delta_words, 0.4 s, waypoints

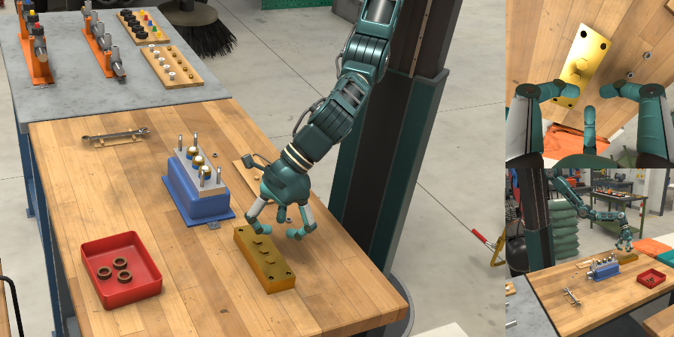R 116 734 896, 0 100 1, 92 0 38, 33, tips 0 -25 137, 21 12 136, -21 12 137. Base. Camera 807, 5 55 83, 100 -9 0

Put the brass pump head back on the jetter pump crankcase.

R right 2 down 11 near 2 ccw 1 close 1t500500500i500500500m500500500 B500500500
